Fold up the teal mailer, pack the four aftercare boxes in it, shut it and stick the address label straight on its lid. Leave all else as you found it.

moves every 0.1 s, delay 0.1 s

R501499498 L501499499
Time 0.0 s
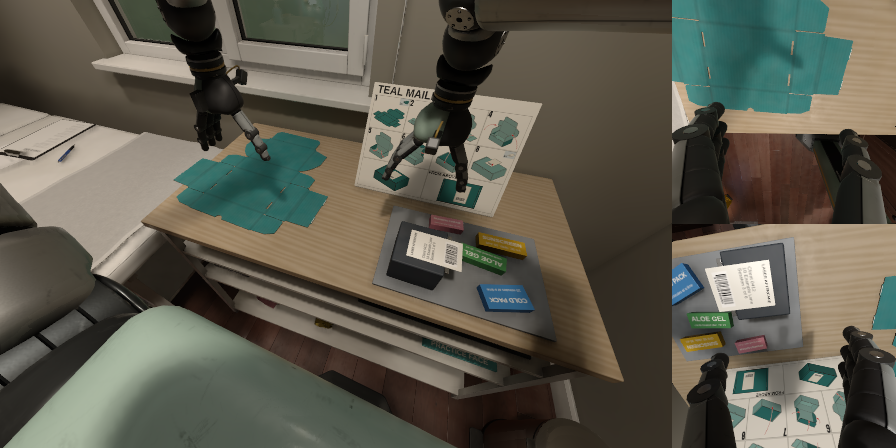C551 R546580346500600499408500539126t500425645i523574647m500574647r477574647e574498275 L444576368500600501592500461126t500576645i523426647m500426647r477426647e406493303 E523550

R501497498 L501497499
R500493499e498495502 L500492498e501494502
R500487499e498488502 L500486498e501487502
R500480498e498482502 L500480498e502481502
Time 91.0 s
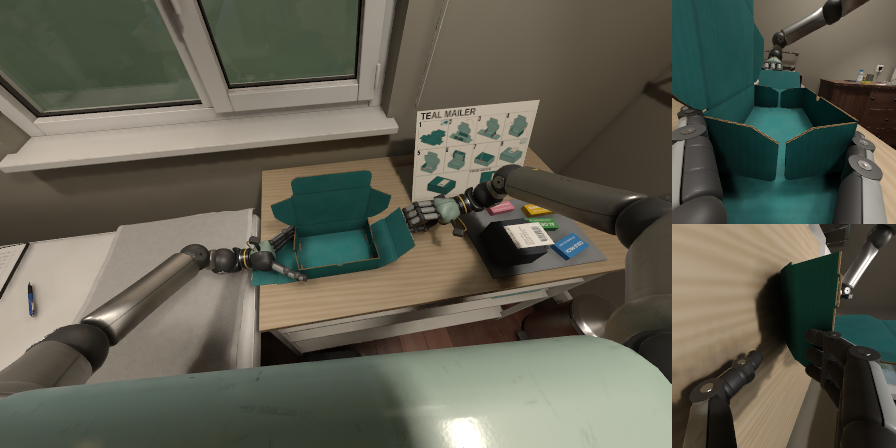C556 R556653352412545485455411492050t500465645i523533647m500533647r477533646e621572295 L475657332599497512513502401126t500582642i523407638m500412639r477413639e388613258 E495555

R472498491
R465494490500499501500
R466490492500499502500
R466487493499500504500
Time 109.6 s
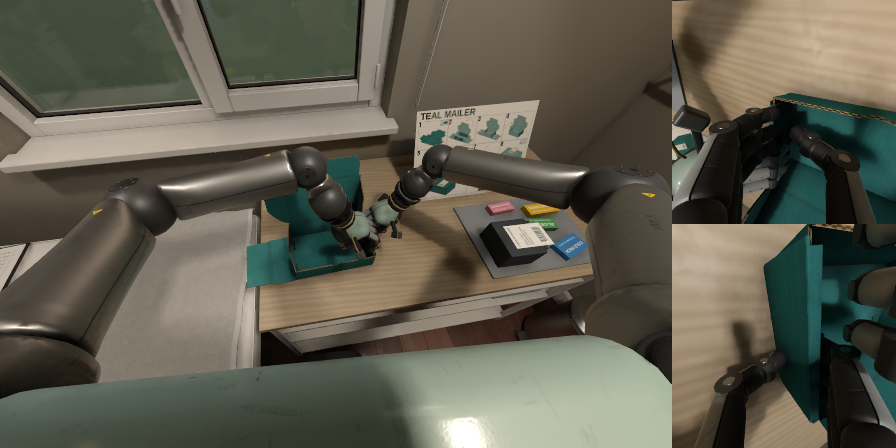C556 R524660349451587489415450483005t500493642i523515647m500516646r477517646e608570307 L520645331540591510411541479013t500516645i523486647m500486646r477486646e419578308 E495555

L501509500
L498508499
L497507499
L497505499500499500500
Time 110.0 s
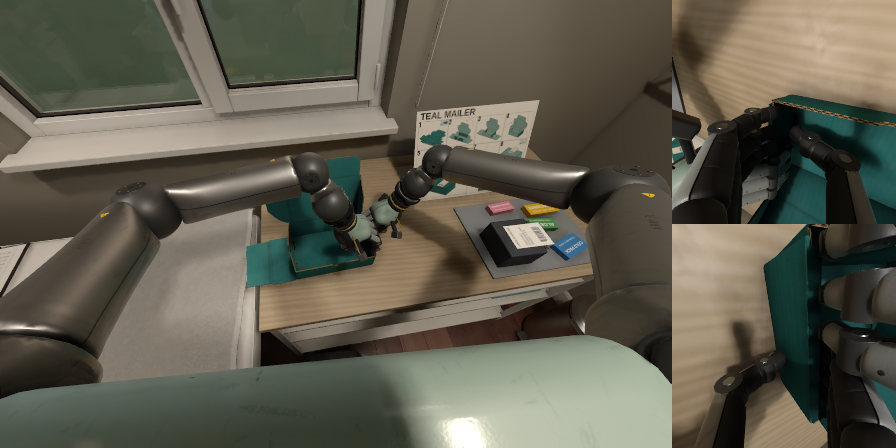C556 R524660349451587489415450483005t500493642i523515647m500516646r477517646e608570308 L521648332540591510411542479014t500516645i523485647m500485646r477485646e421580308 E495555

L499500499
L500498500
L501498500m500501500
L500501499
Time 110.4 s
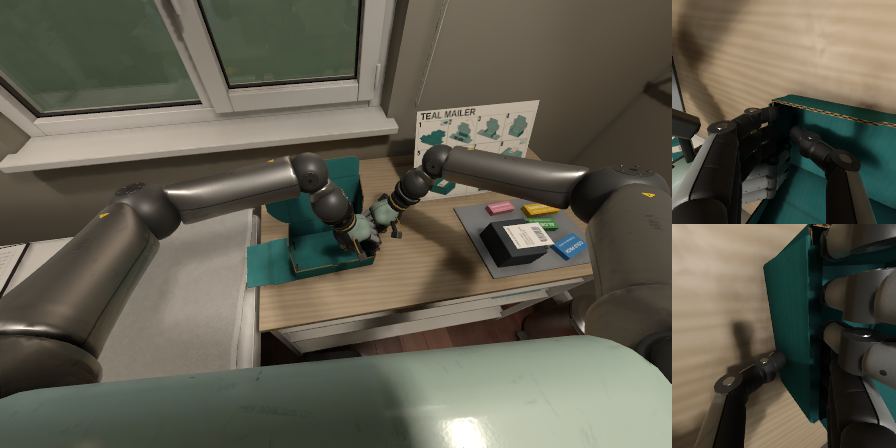C556 R524660349451587489415450483005t500493642i523515647m500516646r477517646e608570308 L521647332540591510412541478014t500516645i523485647m500485647r477485646e420580308 E495555

L498505499
L496508498
L495512498
L494515498
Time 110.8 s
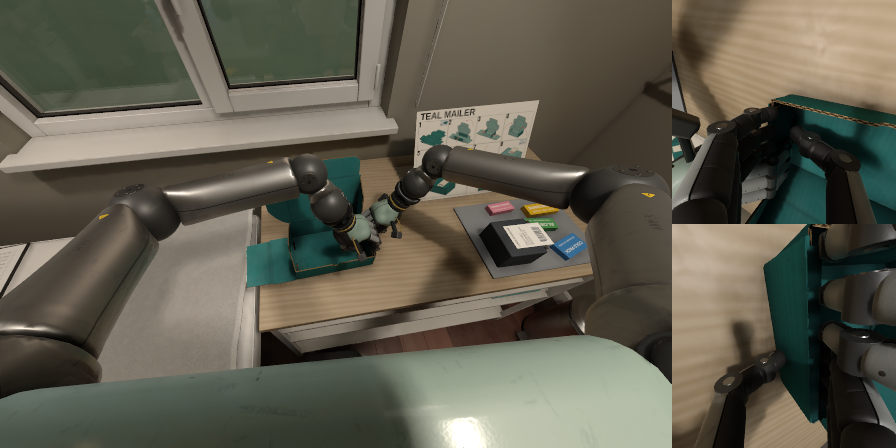C556 R524661349452587489415450483005t500493642i523515647m500516646r477517646e608570308 L521648332541590510412543479014t500516645i523484647m500484647r477484647e420581308 E495555

L494517498
L494519498r500503500
L494520498i500503500m500504500
L495520498i500504500r500505500
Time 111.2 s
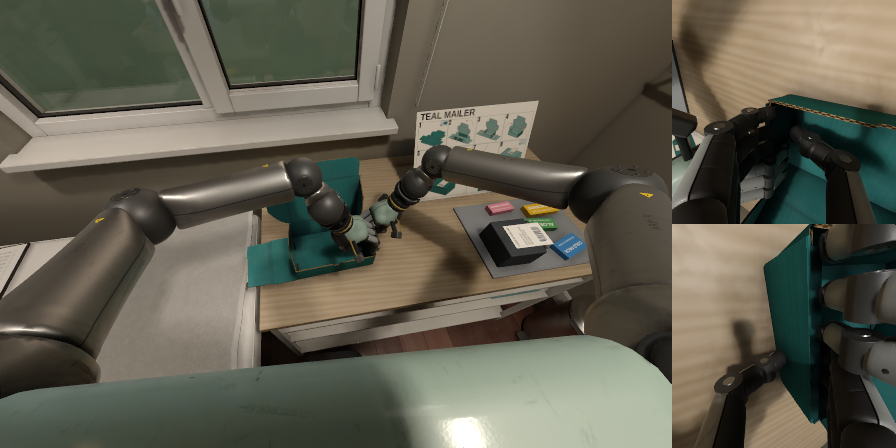C556 R524661349452587490415451483005t500494642i523515647m500516646r477517646e608570309 L520649332543589511413545479017t500516645i523482647m500482647r477482647e418582307 E495555

L496520498i500505500m500506500
R501501499 Li500506500r500506500
L496520498m500507500r500507500
Li500507500
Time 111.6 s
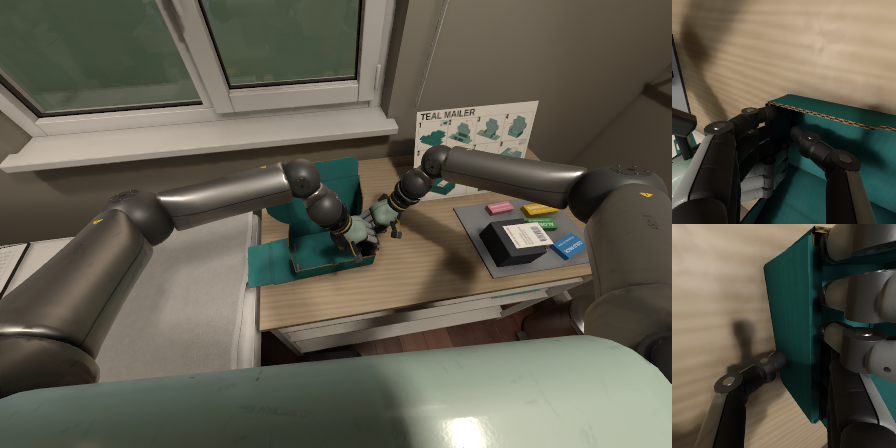C556 R524661350452587490415451483005t500494642i523516647m500516646r477517647e608570309 L520649332544589511413546479016t500516645i523482647m500482647r477482647e417582307 E495555

Lm500508499r500508499
Li500508499
Ri500494497m500493497r500491496 Lm500508499r500508499
Ri500497499m500497499r500496498 L497518498i500508499
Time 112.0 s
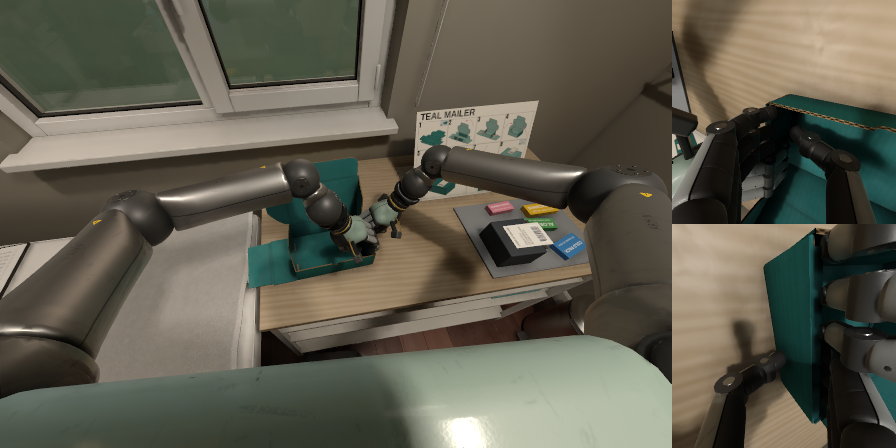C556 R524661349452587490415451483005t500494642i523516647m500516647r477517647e608570309 L520649332544589511413546479015t500516645i523483647m500483647r477483647e417582307 E495555

Rt500499500i500501500m500501500r500501500 L499515499i500507499r500508499
L507493500i500502500m500499500r500499500
Rt500498500 L506487499i500499500m500496500r500496500
Ri500501500m500500499r500500499 L502484498i500497501m500495501r500494501
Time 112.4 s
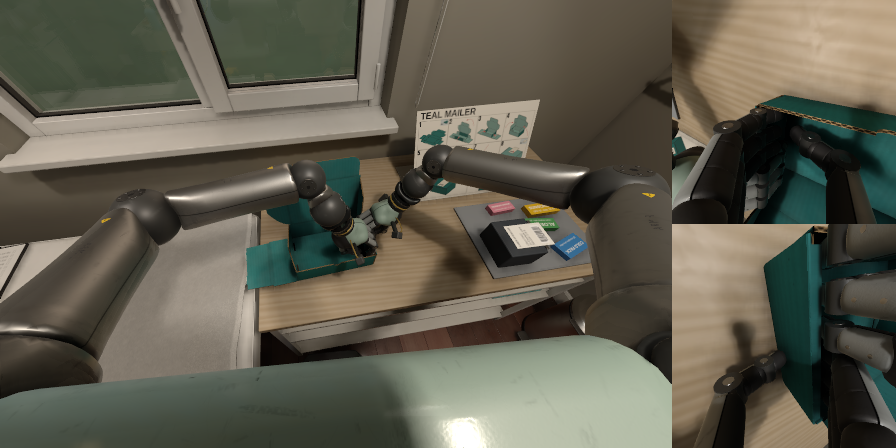C556 R524661348452587489415451483007t500493642i523517647m500518647r477519647e608570307 L520651331540591510412542478009t500516645i523490646m500490646r477490646e419582306 E495555

Rt500497501i500502500m500502500r500501500 L496484498i500496501r500494501
Rt500491501i500505499m500506499r500505499 L480491499500501501500i500496500r500497500e485490499
Rt500482502i500508499m500510499r500509499 L461501501499502503500i500497500m500499500r500499500
Rt500481502i500509500m500509500r500512499 L458515500499501504500
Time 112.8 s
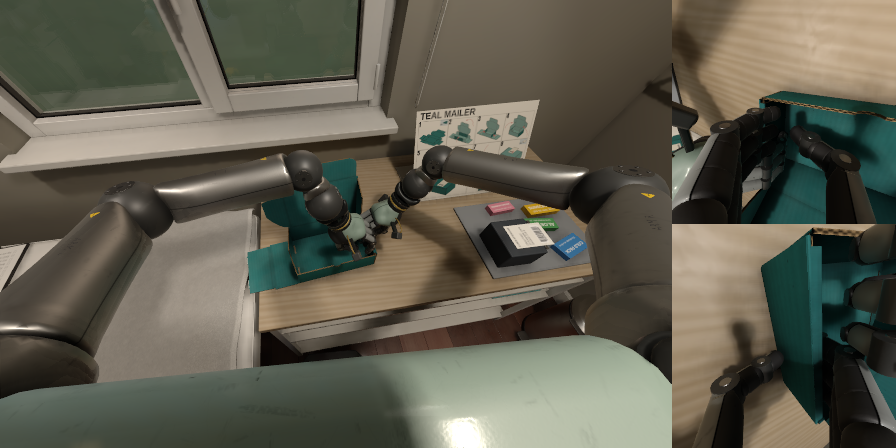C556 R524661348452587489415450483016t500488643i523520646m500522646r477522647e608570307 L515646331539592509411540479013t500516645i523487647m500486647r477485647e417579307 E495555

Rt500487502i500505500m500505500r500507500 L469529498499501504500
R500491498m500501500r500503500 L482534498499501503500
R502479497m500498500r500499500 L492531499
R504470496 L498524498500500501500
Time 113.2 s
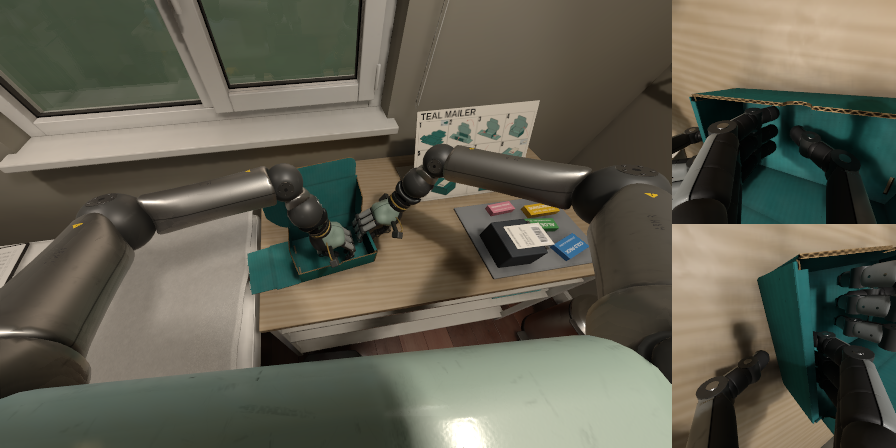C556 R524659348452587489415451483037t500473645i523526646m500528646r477531646e609570307 L503658331535594507409535480013t500516645i523486647m500485647r477485647e410582303 E495555

R506468495 L499518498
R510467494500500499500 L500512499t500502501
R518467492500500498500 L501510499t500505503
R528468491500500496500 Lt500508504
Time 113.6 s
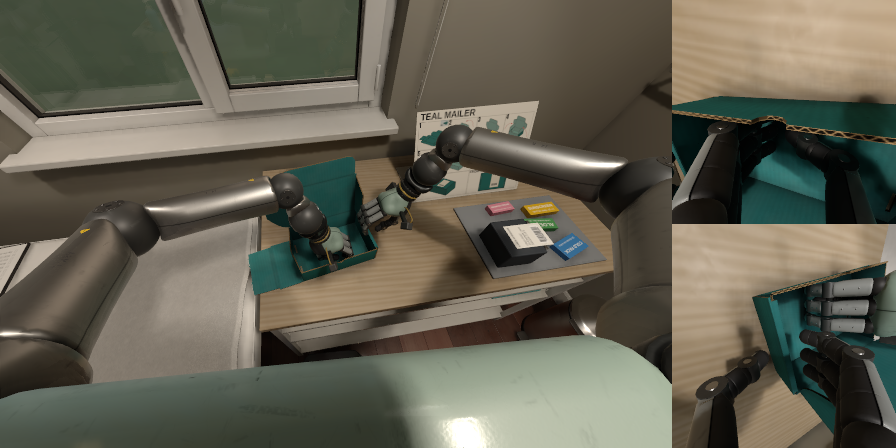C556 R528645346453588490414452483036t500473645i523526646m500526646r477529646e614564305 L503663332534594508408535480007t500510641i523486647m500485647r477485647e410585303 E495555

R534472490501500495500r500499500 Lt500511505
R533476491501500494500r500498500 Lt500512506
R528481492500500495500r500497500 Lt500514506
R518487495500500497500 L502508499t500515507
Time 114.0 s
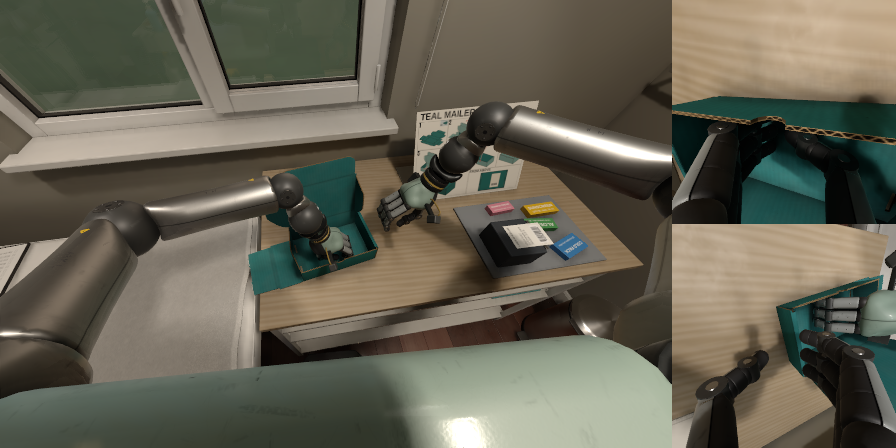C556 R541633343459591492411459482036t500473645i523526646m500526646r477528646e622557299 L503663332533594508408534480007t500510642i523486647m500485647r477485647e410585303 E495555

Lt500516507
Lt500517507
Lt500518507
Lt500519507
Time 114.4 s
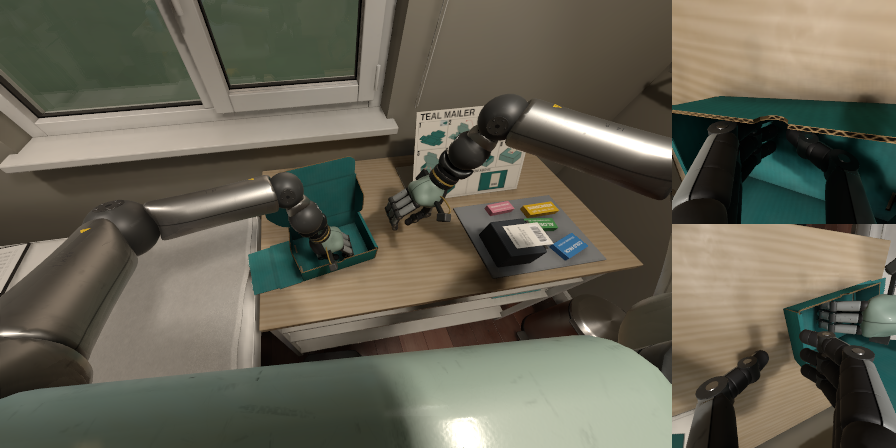C556 R545631342461592492410460482036t500473645i523526646m500526646r477527646e624555296 L503663332534594508408534480008t500511642i523486647m500485647r477485647e410585303 E495555

Lt500520507
R500500500 Lt500521507
Lt500521507
R500501500 Lt500522506
Lt500523506
hold
